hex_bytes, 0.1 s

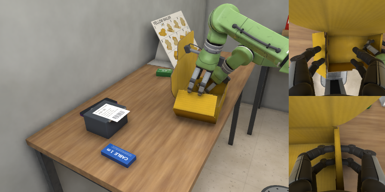R 242 489 940, -56 75 35, 48 -5 88, 5, tips 19 -10 128, 18 11 129, -18 10 129, -18 -11 128. L 184 374 744, -18 96 22, 47 -12 88, 81, tips 19 48 146, 18 -49 147, -18 -41 147, -18 48 147. Base. Camera 512, -2 48 87, 100 5 0

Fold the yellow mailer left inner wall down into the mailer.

800800800800800800FFF8008008008008008008008008008008008008217FD7848147F68055CF8008008008008008008007E57FF800800800800800800
